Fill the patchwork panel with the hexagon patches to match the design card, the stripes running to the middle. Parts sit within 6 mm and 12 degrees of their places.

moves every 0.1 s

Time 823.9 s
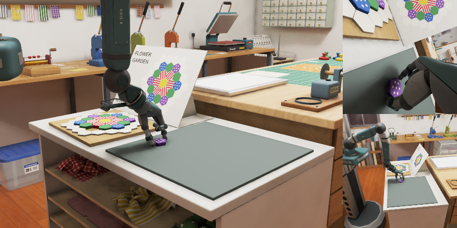C514 R487592531530594482553499585033t515513624i515580626m506543574e453453510

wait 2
Rt500505500i500495500
hold
Ri500495500
Rt500504500i500494500
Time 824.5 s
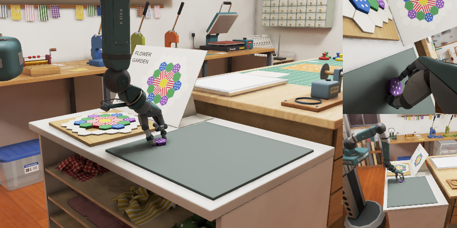C514 R487592531530594482553499585027t515517624i515576626m506543574e453453510

Ri500494500
Rt499500500i501498500
Rt500504499i501495499m500500499
Rt500507499i501494499m500500497
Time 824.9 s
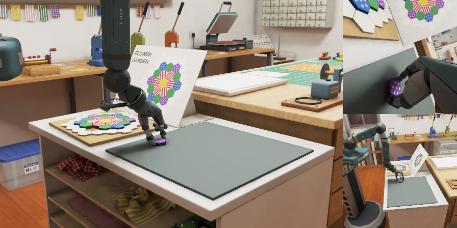C514 R487592531530594482553499585025t515518624i515573626m506543574e453453510

R500500500501501501500t501508499i501493499
R501500499502504503500i500493499m500500497
R501500499503507505500m500500497
R502500499505510507500m500500497
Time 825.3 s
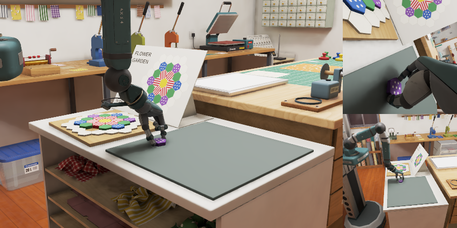C514 R487592531526595483557499582024t515519624i515572626m506543570e453453510

R502500499507513508500
R502500499507514508500m500500497
R502500498507514507500
R502500498507514506500
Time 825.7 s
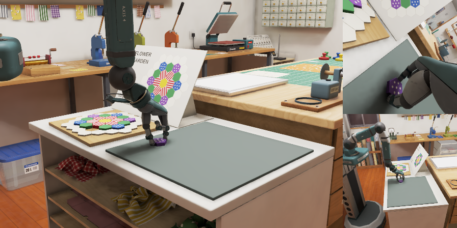C514 R487592531513598488571499571024t515519624i515572626m507543567e454452508

R501500498507512506500m500501498
R501500499505510504500
R501500499503506503500t501504500i501496500m500501500
Rt500499500i500499500m500499501
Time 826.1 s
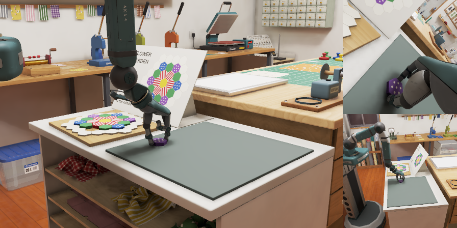C514 R487592531504600496582499558025t515519624i515573626m507544565e454452507

R500500500501501500500t500498500i500502500
Rt500497500i500503500
R500500500500500500500
Ri500503500m500500501
Rt500501500m500500504
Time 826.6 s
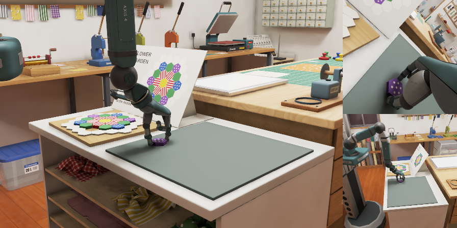C514 R487592531503600496582499557029t515516624i515576626m507543566e455452507

Rt500501500i500501500m500500506
Rm500500506
Rm500500504
Rt500505500i500493500m500500503
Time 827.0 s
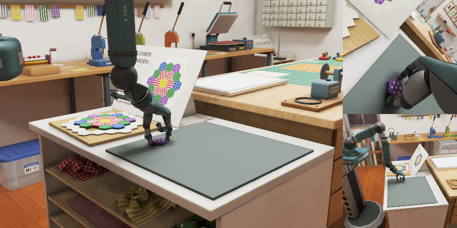C514 R487592531504600496582499557028t515517624i515577626m507543573e455452507

hold
Rt500505500i500493500
Rt500503500i501496499
Rt500507499i501492498m500500498
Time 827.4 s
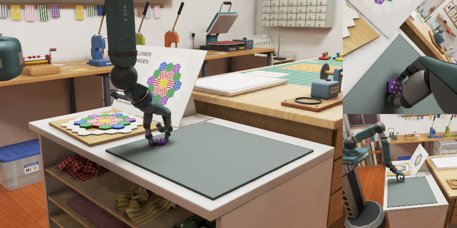C514 R487592531504600496582499557024t515519625i515573626m507543574e455452507

Rm500500497
Rt501508499i501492499m500500497
Rm500500497
R500497500
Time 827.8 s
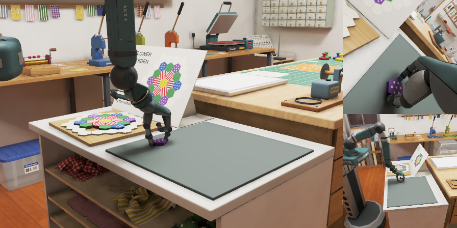C514 R487592531504600496582499557024t515519625i515572626m507543571e455452507

R500493500m500500497
R499487500
R497481501500499500500m500500497
R491481506500497500500
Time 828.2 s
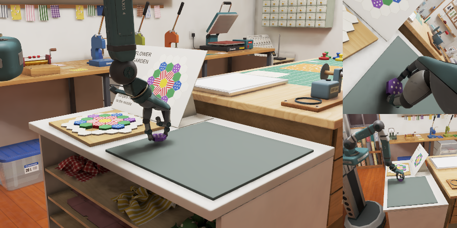C514 R487587531504600496582499557024t515519625i515572626m507543567e452447506

R483486513500495499500
R472492520501492499500m500501498
R461497526501490499500
R454499530502488499500
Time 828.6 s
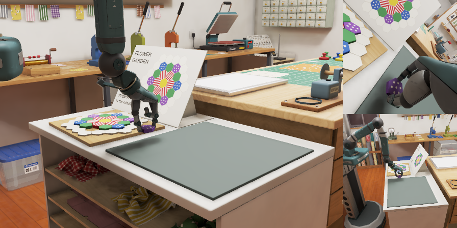C514 R476582538505600498575497566024t515519625i515572626m507544565e446443512

R451500531502486498500
R450500531502485498500
R449500531502485499500
R448500530503485499500
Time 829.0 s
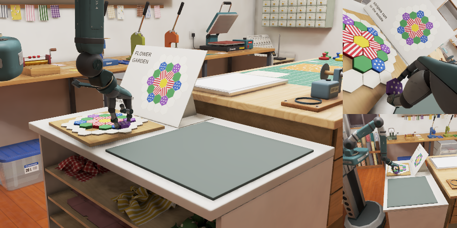C514 R455582550508600502560494580024t515519625i515572626m507544565e436443523

R448500530503485499500
R451501527503486499500
R456502524502487500500
R466503518502490500500
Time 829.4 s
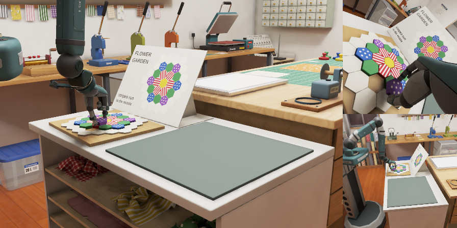C514 R436583561509599507542490590024t515519625i515572626m507544565e424445533

R478505512502494500500
R488505507501497500500
R495503503
hold
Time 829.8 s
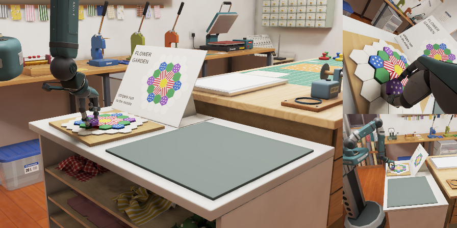C514 R430584564509599509537489592024t515519625i515572626m507544565e420447536

hold
R499500500
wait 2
R500502500500501502500
R501504500499503503500
